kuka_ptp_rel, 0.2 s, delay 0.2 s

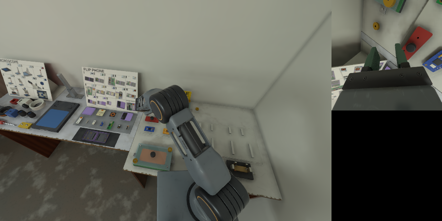R joints -32 53 86 -62 29 -24, 605 252 902, 57 -14 -81, -79 -36 -49, 40. Torso joints 560. Base. Camera 17 164 1583, 64 -2 -77, -4 -100 0

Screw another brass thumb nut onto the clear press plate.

PTP_REL {A1 2.33, A2 4.81, A3 -9.31, A4 5.71, A5 0.99, A6 -24.70}
